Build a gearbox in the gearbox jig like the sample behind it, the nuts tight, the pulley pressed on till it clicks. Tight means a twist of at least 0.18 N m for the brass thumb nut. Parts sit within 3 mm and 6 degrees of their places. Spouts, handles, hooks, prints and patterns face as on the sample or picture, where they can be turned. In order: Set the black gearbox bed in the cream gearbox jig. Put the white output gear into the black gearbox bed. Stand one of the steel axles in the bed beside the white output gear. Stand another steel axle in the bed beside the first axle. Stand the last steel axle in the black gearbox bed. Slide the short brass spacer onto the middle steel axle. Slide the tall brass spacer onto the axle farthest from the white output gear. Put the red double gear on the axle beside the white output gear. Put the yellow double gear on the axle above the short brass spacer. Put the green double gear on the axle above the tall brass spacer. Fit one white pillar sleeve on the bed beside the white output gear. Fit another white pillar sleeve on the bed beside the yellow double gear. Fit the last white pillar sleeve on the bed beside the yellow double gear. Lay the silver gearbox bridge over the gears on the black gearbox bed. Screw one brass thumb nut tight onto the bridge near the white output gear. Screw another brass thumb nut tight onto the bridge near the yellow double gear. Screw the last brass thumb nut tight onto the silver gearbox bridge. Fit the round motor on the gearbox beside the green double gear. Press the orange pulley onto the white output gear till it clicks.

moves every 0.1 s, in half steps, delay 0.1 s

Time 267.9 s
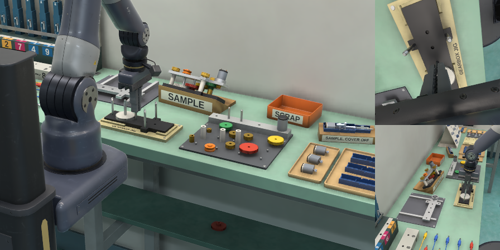C525 R468678669500600502454502411004e448550624

R499504498498494501500
R501504496498500501500
R501504496500506500500
hold
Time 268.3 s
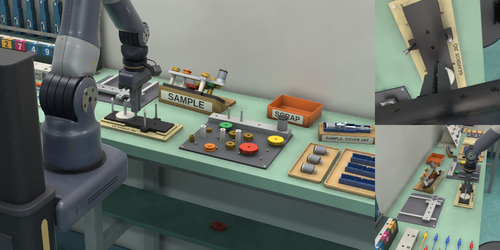C525 R468678669499600502456501410004e448550624

R499506496
R498506494498496501500
R499504496498492501500
R499504496498496501500
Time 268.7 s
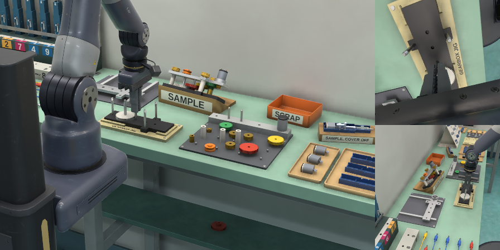C525 R468678669500600502456502410004e448550624

R496506495498504501500
R497506497498508501500
R497504497498504501500
R498504499499496502500
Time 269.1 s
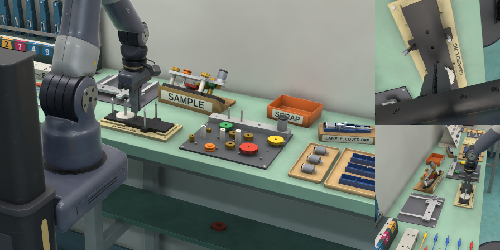C525 R467678669500600502455502411004e448550624

R498506499499492502500
R499506498
R499504498500502500500
R501504498500508500500
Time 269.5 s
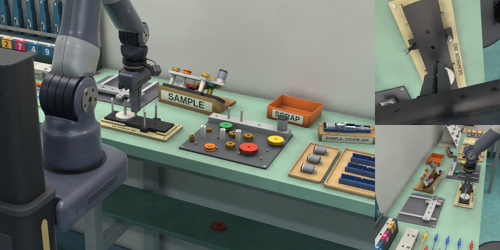C525 R467678669500600502457501410004e448550624

hold
R504506499500498500500
R503504497500492500500
R503504495
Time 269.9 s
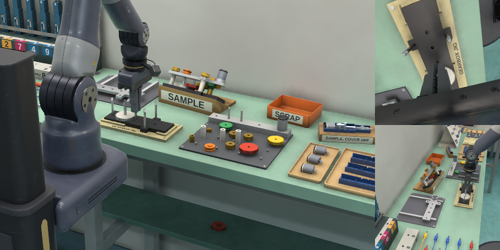C525 R467678669499600502455502411004e448550624

R503504495498500501500
R503506495498506499500
R500506494498506499500
R500506492
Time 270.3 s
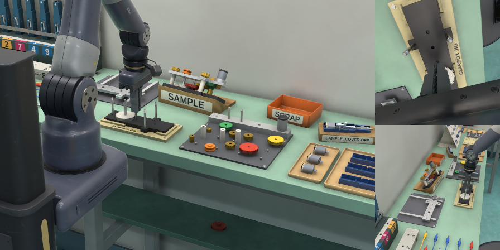C525 R468678669499600502455501410004e448550624

hold
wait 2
R500510494
R500516494498498501500
R500520494
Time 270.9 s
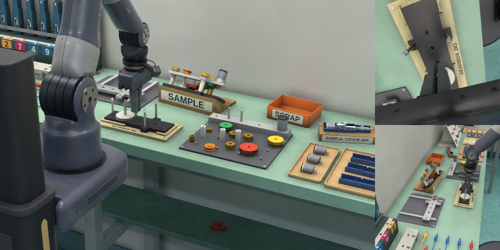C525 R468678669500600503454502411004e448550624

R500524494
R500526494
R500528494
R500530492
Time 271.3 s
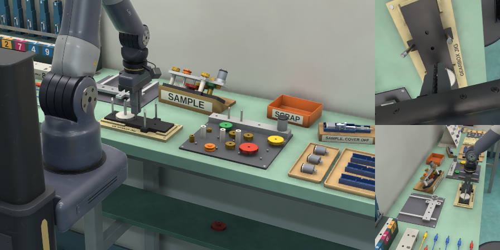C525 R468679669499600503455502411004e449551625

R500534492
hold
hold
R500520494
R500510494
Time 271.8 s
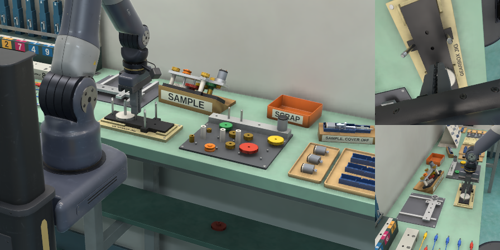C525 R468679669499600503455503411004e449551625

R500506494
R500506492496498499512
hold
R501504496498500501500
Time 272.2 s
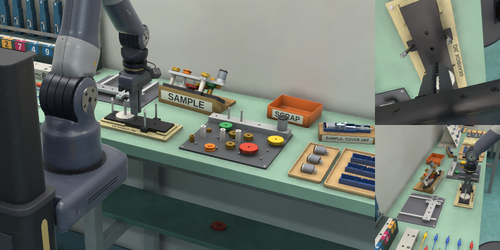C525 R468680669500600502456502410012e448551625

hold
hold
hold
R504480499
R512458499
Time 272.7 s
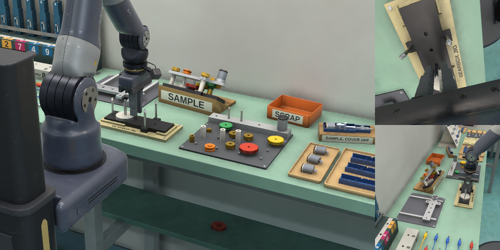C525 R468680669499600502456501410016e449551625

R535442501
R561438502
R580448503498500499500
R592464504498500499504
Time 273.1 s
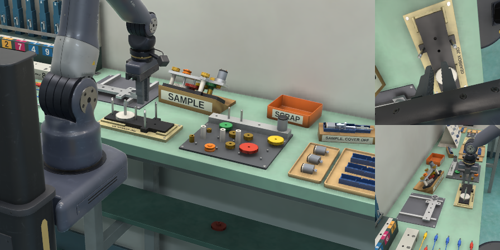C525 R475669669499600502456501410016e448549618

R597482505
R599492504
R601498506
R599504506
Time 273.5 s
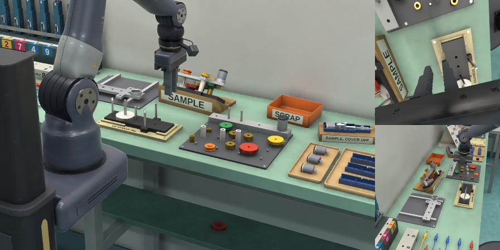C525 R495664670499600501456501410020e455551620

R599510506
R597514505
R594518503498500499500
R592524504
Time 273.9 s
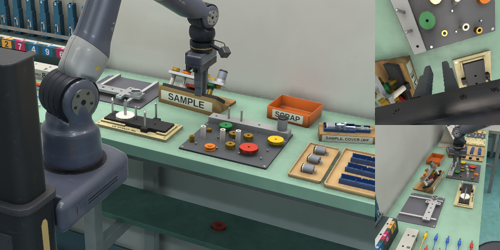C525 R517665672499600501456500410020e468556625

R576526504
R557524503
R531518500
R515514500
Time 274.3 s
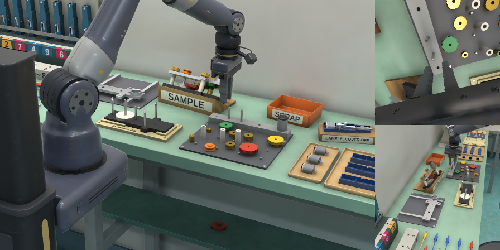C525 R534671673499600500456500410020e479564630

R504506499
hold
hold
hold
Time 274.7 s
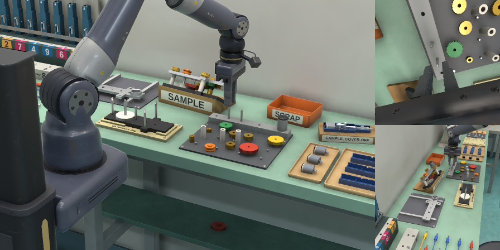C525 R536673673500600500456500410020e481566631

hold
R499506498
R499516498
R500530500
R498538501
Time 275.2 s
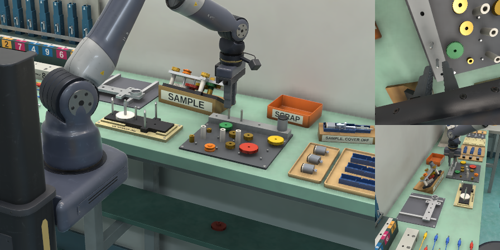C525 R536675673500600500456500410020e482567631

R498530499
R499512498
R499502498
hold
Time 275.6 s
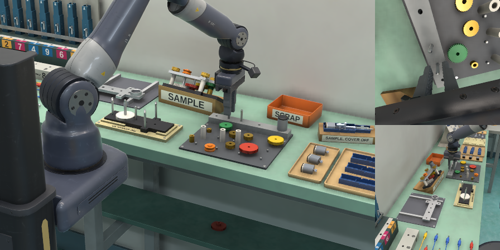C525 R536680674500600500456500410020e484569633

R498498499500500500480
hold
hold
R499500498
hold
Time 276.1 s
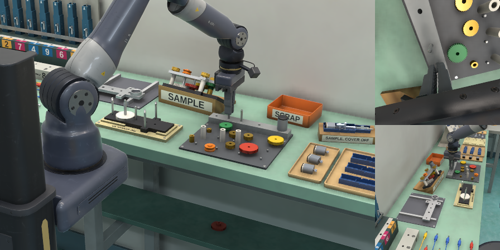C525 R536680674500600500456500410005e484569633

hold
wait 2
R499478498
R499454498
R491428498
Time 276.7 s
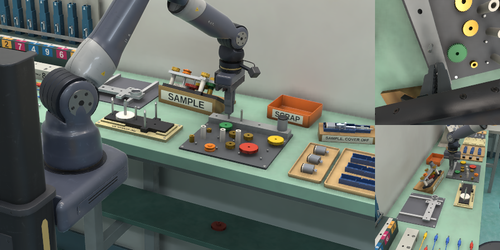C525 R536679674500600500456500410004e483568632

R478416496
R448430493
R421456490
R406478488
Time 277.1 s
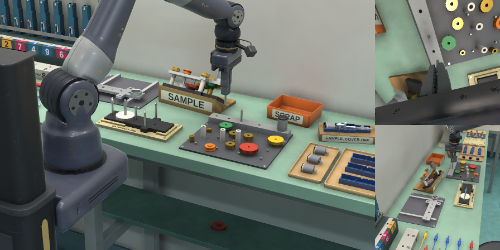C525 R530664673500600500456500410004e475561627

R401494486
R401506486
R401512487
R404516489
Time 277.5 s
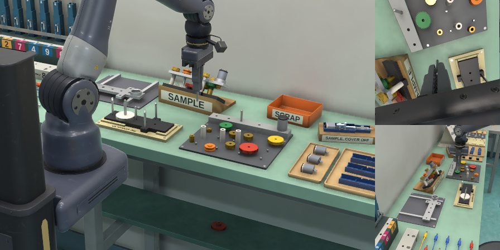C525 R509661670500600500456500410004e461553622

R406522488
R405528486
R409530487
R427530491502500501500
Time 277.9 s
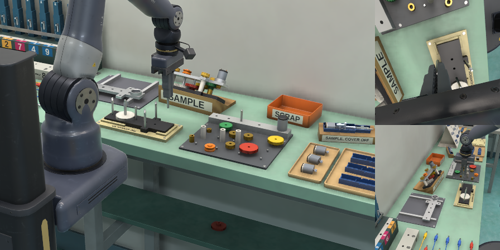C525 R488666667500600500456500410004e452549618

R446530492
R470522496
R485514498
R496508499
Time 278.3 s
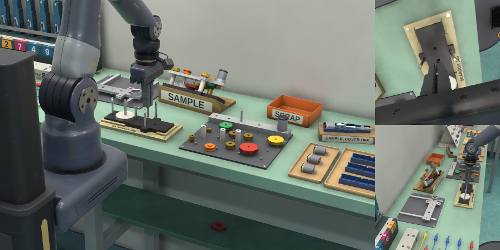C525 R476673666500600500456500410004e449549619

hold
hold
hold
R499500498
R498506501
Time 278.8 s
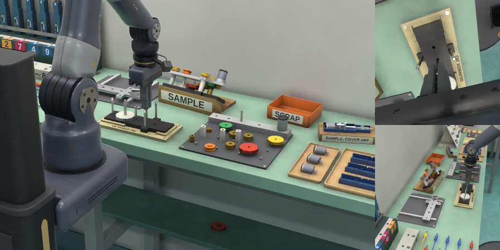C525 R475674666500600500456500410004e449549620

R498510501
R498508501
R499506498
R499506498
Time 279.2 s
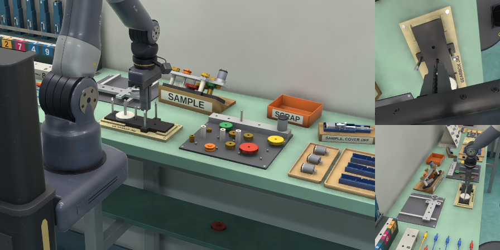C525 R475676666500600500456500410004e450550621

R500508500
R500508500
R499510498
R499512498
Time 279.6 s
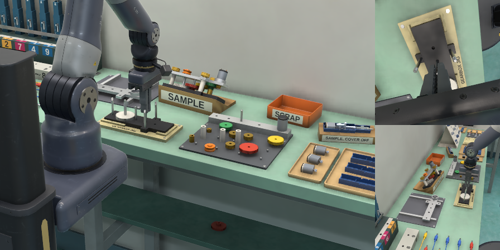C525 R475677666500600501456500410004e450550622

R499514498
R499516498
R499518498
hold
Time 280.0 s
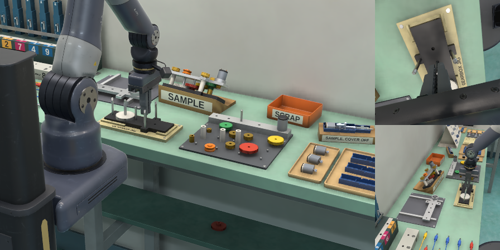C525 R475679666500600501456501410004e451551623

hold
hold
R499514498
R499520498
R499522498
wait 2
R499514498
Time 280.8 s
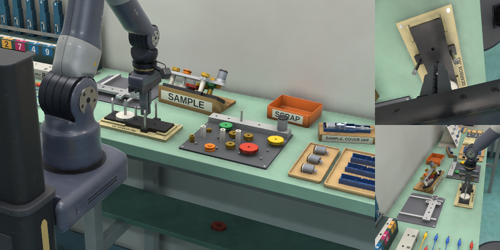C525 R475679666500600501456501410004e451551624

R499506498
R499504498
R499504498498500501512
hold
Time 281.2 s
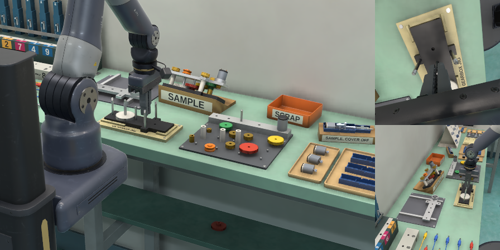C525 R475679666500600501456501410004e451551624

hold
hold
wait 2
R502478499
R506454500
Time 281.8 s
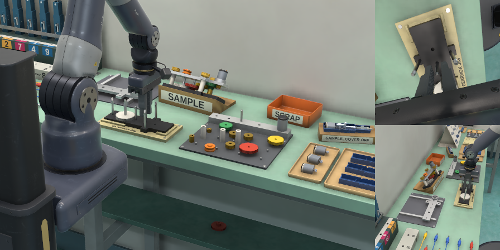C525 R475679666500600500456500410016e452551624

R529438500
R558436499
R583452500
R596472503500500500504
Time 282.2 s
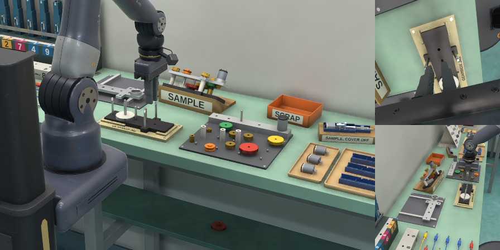C525 R481667666500600500456500410016e449549617

R602486503
R602496503
R602502503
R602506503
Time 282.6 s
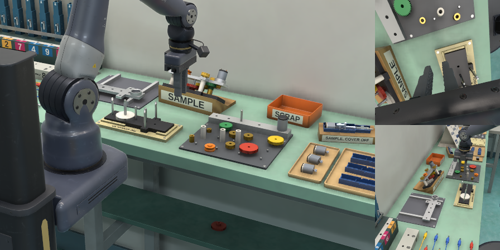C525 R503663667499600500456500410020e458551620

R604510503
R600514502
R602518501
R596522503
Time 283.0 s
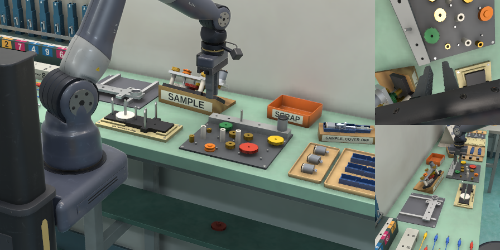C525 R525665668499600500456500410020e472558625

R580524503
R559524503
R535518501
R516512498
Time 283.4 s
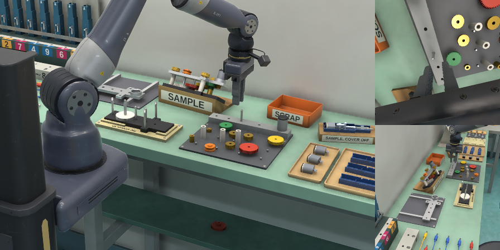C525 R543671669499600500456500410020e484567628

R503506497
hold
hold
hold
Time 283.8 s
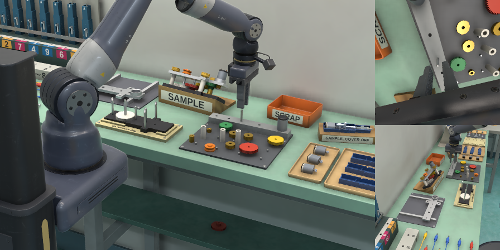C525 R545673669500600500456500410020e486569629

hold
hold
hold
R498498499
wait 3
R500506500
R500516500
R498530499
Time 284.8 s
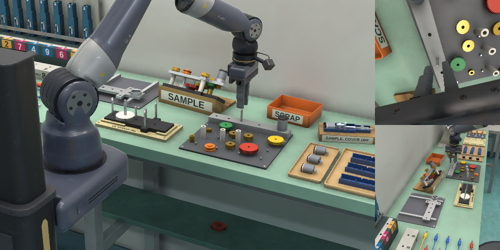C525 R545673669500600500456500410020e486569629

R498540499
R499530498
R500512500
hold
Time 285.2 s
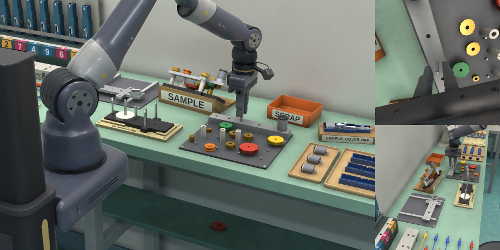C525 R545680669500600500456500410020e488571631

hold
R499498498500500500480
hold
hold
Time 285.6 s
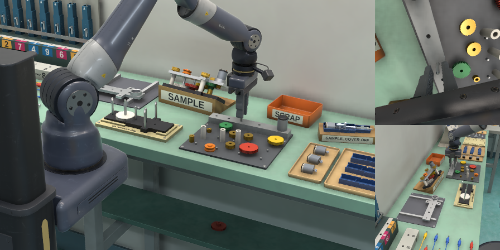C525 R545680669500600500456500410014e489572631

hold
hold
hold
R498478499
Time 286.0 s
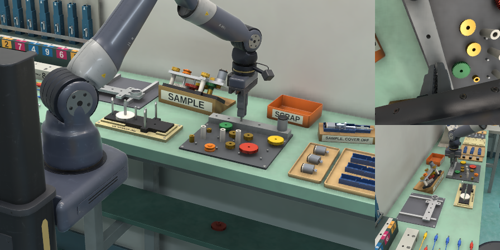C525 R545680669500600500456500410004e489572631

R498454499
R493428498
R481418497
R447440494
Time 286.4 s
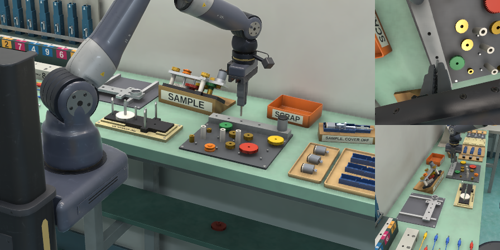C525 R544669669500600500456500410004e485568629

R414472490
R399494488
R400502490
R400506490
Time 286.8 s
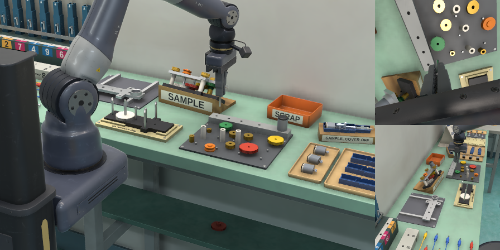C525 R526664667500600500456500410004e473558624

R400508490
R402512489
R399516488
R401518487
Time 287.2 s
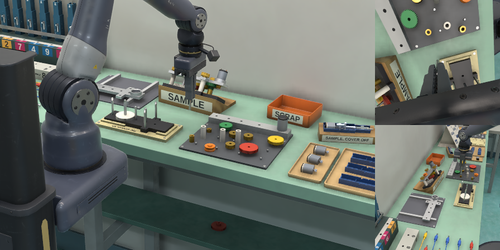C525 R504666665500600500456500410004e461552620

R404520491
R423522492
R442522493
R466518497
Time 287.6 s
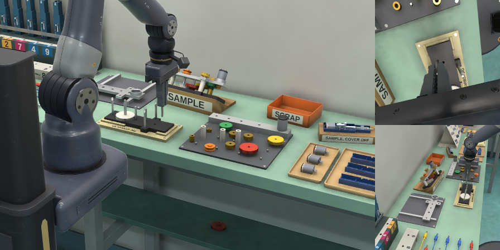C525 R485671663500600500456500410004e452549618

R485514498
R495508497
hold
hold
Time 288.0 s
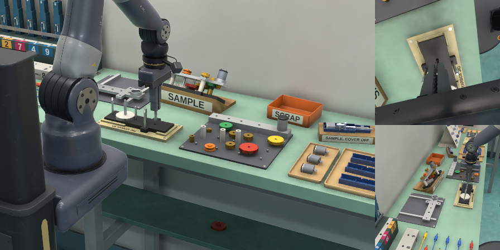C525 R482674662500600500456500410004e452549619

hold
hold
hold
R502500499
hold
R502500499
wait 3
R498504501
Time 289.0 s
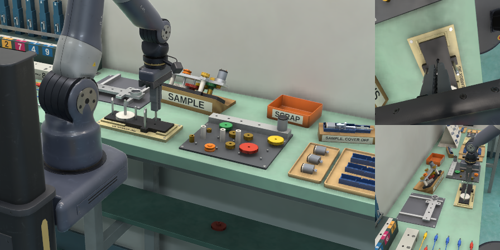C525 R482674662500600500456500410004e452550619

R496508501
R496510501
R500508500
R499506498
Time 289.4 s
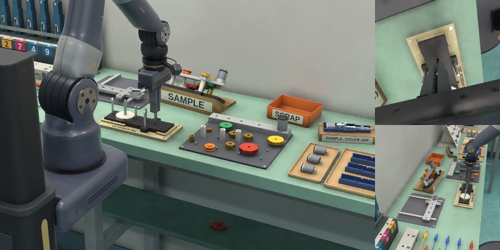C525 R482675663500600500456500410004e452550620

R499506498
R499508498
R500510500
R500510500
